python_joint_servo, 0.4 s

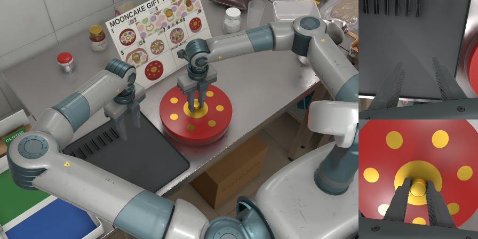R joints 90 19 -95 92 -91 84 -107, 623 -35 72, 1 0 -100, 0 -100 0, 29. L joints 107 43 -108 106 -81 80 -97, 593 233 144, 0 0 -100, 38 -93 0, 52. Torso joints 707. Camera -117 444 1159, 53 -29 -80, -49 -87 0
right.servo_j([1.564, 0.326, -1.666, 1.597, -1.591, 1.472, -1.868])
right.gripper.move(0.029)
left.servo_j([1.860, 0.743, -1.892, 1.853, -1.407, 1.395, -1.693])
left.gripper.move(0.052)
torso.move(0.707)

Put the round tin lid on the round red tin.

right.servo_j([1.564, 0.325, -1.667, 1.595, -1.590, 1.474, -1.868])
right.gripper.move(0.056)
